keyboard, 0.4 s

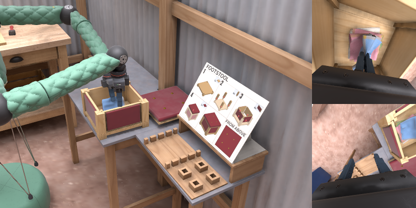R -157 801 1312, -1 100 -1, -16 1 99, 59. L -229 978 1614, 10 98 -19, 44 -22 -87, 4. Base. Camera 1103, 0 53 85, 100 -1 0

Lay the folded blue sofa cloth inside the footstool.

L> a5 f23 w9 i5 j3 x2
